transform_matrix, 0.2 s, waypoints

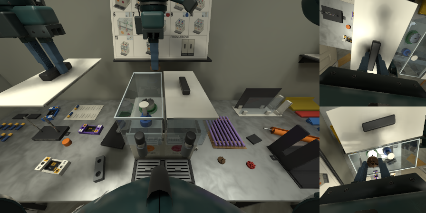R 453 14 414, 0 -1 -100, -100 0 0, 32. L 395 276 421, 0 -1 -100, 0 -100 1, 21. Base. Head 0 41. Camera 113 0 532, 75 0 -66, 0 -100 0
right matrix: 0.000 -1.000 0.004 0.453 -1.000 0.000 -0.005 0.014 0.005 -0.004 -1.000 0.414; gripper: 0.032
left matrix: 1.000 0.001 0.004 0.395 0.001 -1.000 -0.010 0.276 0.004 0.010 -1.000 0.421; gripper: 0.021
base: 0.000 0.000 0.000
head: -0.002 0.721

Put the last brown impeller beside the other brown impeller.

right matrix: 0.000 -1.000 0.000 0.438 -1.000 0.000 -0.006 -0.033 0.006 0.000 -1.000 0.415; gripper: 0.000
left matrix: 1.000 0.001 0.005 0.395 0.001 -1.000 -0.008 0.276 0.004 0.008 -1.000 0.422; gripper: 0.000
head: 0.000 0.720
